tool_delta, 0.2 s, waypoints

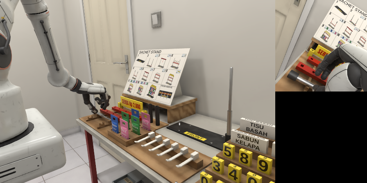R -229 313 1027, 13 95 28, 77 -28 58, 25, tips 22 44 176, 33 90 178, 9 90 178, -14 57 94, -31 55 84. Base. Camera 376, -1 22 97, 100 7 0

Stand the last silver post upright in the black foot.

R499497510500500500501t499499500i500500500m500500500r500500500l500500500 B500500500
